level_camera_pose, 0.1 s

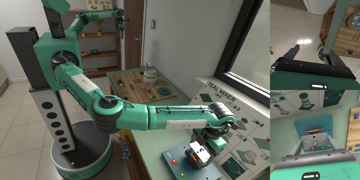R 295 532 326, 0 100 0, 36 0 -93, 87. L -138 333 1441, 0 100 0, 35 0 -94, 110. Base. Camera 647, 1 57 82, 100 -3 0
R574633331500600500536500407087 L466583610500600500535500406110 B500500500

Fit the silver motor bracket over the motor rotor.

R574634331500600500536500407083
